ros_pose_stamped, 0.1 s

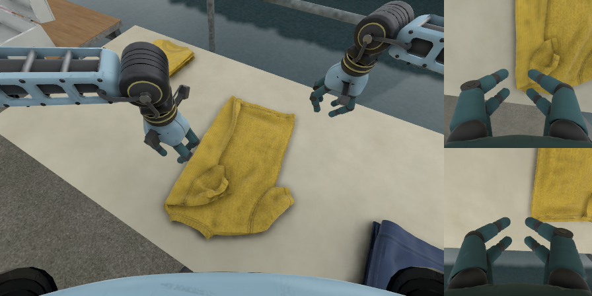R 526 -283 157, 12 0 -99, 39 92 4, 22, tips 19 -19 131, 19 19 130, -19 19 130, -19 -19 130. L 386 108 159, 8 0 -100, -40 -91 -3, 30, tips 19 23 131, 19 -23 131, -19 -22 131, -19 22 131. Base. Head 0 57. Camera 123 0 574, 54 0 -84, 0 -100 0
right_pose: {position: {x: 0.5265, y: -0.2834, z: 0.1572}, orientation: {x: 0.198, y: 0.978, z: 0.010, w: 0.061}}
right_gripper: {position: 0.0220}
right_thumb: {thumb_x: 0.0186, thumb_y: -0.0193, thumb_z: 0.1305}
right_index: {index_x: 0.0186, index_y: 0.0189, index_z: 0.1301}
right_middle: {middle_x: -0.0186, middle_y: 0.0187, middle_z: 0.1302}
right_ring: {ring_x: -0.0186, ring_y: -0.0187, ring_z: 0.1301}
left_pose: {position: {x: 0.3861, y: 0.1084, z: 0.1586}, orientation: {x: -0.978, y: 0.206, z: -0.037, w: 0.009}}
left_gripper: {position: 0.0295}
left_thumb: {thumb_x: 0.0187, thumb_y: 0.0230, thumb_z: 0.1307}
left_index: {index_x: 0.0186, index_y: -0.0227, index_z: 0.1307}
left_middle: {middle_x: -0.0186, middle_y: -0.0222, middle_z: 0.1307}
left_ring: {ring_x: -0.0186, ring_y: 0.0225, ring_z: 0.1309}
base: {forward: 0.0000, left: 0.0000, turn_left: 0.000}
head: {pan: -0.001, tilt: 0.999}

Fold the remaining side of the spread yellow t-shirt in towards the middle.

right_pose: {position: {x: 0.5425, y: -0.2748, z: 0.1444}, orientation: {x: 0.194, y: 0.980, z: 0.004, w: 0.053}}
right_gripper: {position: 0.0175}
right_thumb: {thumb_x: 0.0186, thumb_y: -0.0203, thumb_z: 0.1315}
right_index: {index_x: 0.0186, index_y: 0.0199, index_z: 0.1311}
right_middle: {middle_x: -0.0186, middle_y: 0.0197, middle_z: 0.1312}
right_ring: {ring_x: -0.0186, ring_y: -0.0197, ring_z: 0.1312}
left_pose: {position: {x: 0.3579, y: 0.0491, z: 0.1491}, orientation: {x: -0.974, y: 0.223, z: -0.024, w: 0.005}}
left_gripper: {position: 0.0268}
left_thumb: {thumb_x: 0.0187, thumb_y: 0.0240, thumb_z: 0.1307}
left_index: {index_x: 0.0186, index_y: -0.0237, index_z: 0.1307}
left_middle: {middle_x: -0.0186, middle_y: -0.0242, middle_z: 0.1307}
left_ring: {ring_x: -0.0186, ring_y: 0.0245, ring_z: 0.1309}
base: {forward: 0.0001, left: -0.0002, turn_left: 0.000}
